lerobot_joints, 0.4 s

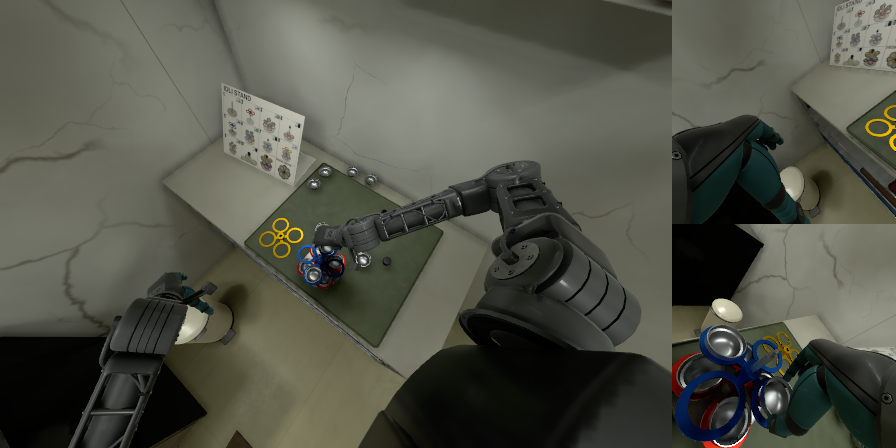R joints 13 67 -55 125 12 -49 43, 406 -247 951, 9 -15 -98, 90 44 2, 31, tips 15 15 124, 15 79 125, 7 43 72, -10 40 64. L joints 49 37 -61 115 28 -87 63, 526 102 1107, 0 0 -100, -100 0 0, 96, tips 15 12 123, 21 -106 124, 4 -106 125, -13 -107 122. Torso joints 528. Base. Camera 201 -48 1672, 29 -35 -89, -76 -65 0
{"right_j1.pos": 13.3, "right_j2.pos": 66.9, "right_j3.pos": -54.7, "right_j4.pos": 125.0, "right_j5.pos": 12.5, "right_j6.pos": -48.7, "right_j7.pos": 43.3, "right_grip.pos": 33, "right_thumb_x.pos": 15.2, "right_thumb_y.pos": 15.0, "right_thumb_z.pos": 124.1, "right_index_x.pos": 15.3, "right_index_y.pos": 79.2, "right_index_z.pos": 125.5, "right_middle_x.pos": 6.5, "right_middle_y.pos": 43.4, "right_middle_z.pos": 71.8, "right_ring_x.pos": -10.1, "right_ring_y.pos": 40.4, "right_ring_z.pos": 63.7, "left_j1.pos": 48.9, "left_j2.pos": 36.8, "left_j3.pos": -60.9, "left_j4.pos": 114.9, "left_j5.pos": 27.8, "left_j6.pos": -87.5, "left_j7.pos": 62.6, "left_grip.pos": 100, "left_thumb_x.pos": 15.0, "left_thumb_y.pos": 12.0, "left_thumb_z.pos": 123.1, "left_index_x.pos": 21.1, "left_index_y.pos": -105.6, "left_index_z.pos": 124.2, "left_middle_x.pos": 4.0, "left_middle_y.pos": -106.2, "left_middle_z.pos": 125.3, "left_ring_x.pos": -12.6, "left_ring_y.pos": -106.9, "left_ring_z.pos": 121.5, "t1.pos": 528.2, "forward.pos": 0.0, "left.pos": 0.0, "turn_left.pos": 0.0}

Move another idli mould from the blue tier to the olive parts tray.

{"right_j1.pos": 13.0, "right_j2.pos": 72.8, "right_j3.pos": -53.7, "right_j4.pos": 126.0, "right_j5.pos": 16.2, "right_j6.pos": -43.7, "right_j7.pos": 42.2, "right_grip.pos": 17, "right_thumb_x.pos": 16.1, "right_thumb_y.pos": 31.8, "right_thumb_z.pos": 122.1, "right_index_x.pos": 16.5, "right_index_y.pos": 63.3, "right_index_z.pos": 123.5, "right_middle_x.pos": 6.6, "right_middle_y.pos": 43.5, "right_middle_z.pos": 66.9, "right_ring_x.pos": -10.1, "right_ring_y.pos": 40.9, "right_ring_z.pos": 59.0, "left_j1.pos": 48.9, "left_j2.pos": 36.8, "left_j3.pos": -60.9, "left_j4.pos": 114.9, "left_j5.pos": 27.8, "left_j6.pos": -87.5, "left_j7.pos": 62.6, "left_grip.pos": 100, "left_thumb_x.pos": 15.0, "left_thumb_y.pos": 11.9, "left_thumb_z.pos": 123.1, "left_index_x.pos": 21.1, "left_index_y.pos": -105.6, "left_index_z.pos": 124.2, "left_middle_x.pos": 4.0, "left_middle_y.pos": -106.2, "left_middle_z.pos": 125.3, "left_ring_x.pos": -12.6, "left_ring_y.pos": -106.9, "left_ring_z.pos": 121.5, "t1.pos": 528.2, "forward.pos": -0.2, "left.pos": 0.0, "turn_left.pos": 0.0}
